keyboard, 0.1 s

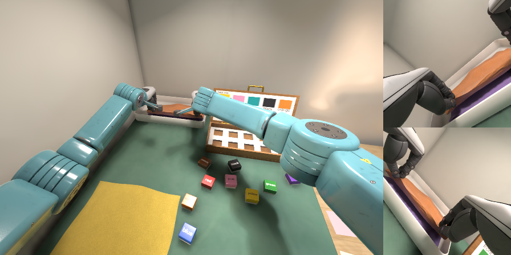R 20 407 585, -1 94 34, -3 -34 94, 0, tips 15 36 123, 21 45 124, 4 42 123. L -161 407 619, 2 93 36, -6 36 -93, 0, tips 16 -34 124, 21 -47 125, 6 -43 123. Base. Head 0 40. Camera 462, 0 64 77, 100 0 0

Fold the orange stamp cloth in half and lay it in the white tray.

R> thumb -2 -15 6 index 2 18 8 middle -1 13 3 L> thumb -2 16 7 index 2 -17 7 middle 0 -13 4
